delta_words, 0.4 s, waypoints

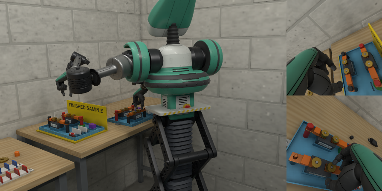R -38 414 1640, 4 100 -7, -63 9 78, 22, tips 15 21 124, 15 72 125, 6 43 74, -10 40 66, -21 39 60. L -427 278 1447, 0 100 0, 92 0 -40, 17, tips 15 -24 124, 15 -69 125, 7 -44 74, -10 -40 66, -22 -39 59. Base. Camera 502, -1 20 98, 100 3 0

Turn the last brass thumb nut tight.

R right 1 up 1 near 7 tipnear 1 cw 36 tipright 1 close 1t500500500i499500501m500500500r500500500l500500500 L away 1 open 1t500500500i500500501m499500500r500500500l500500500 B500500500
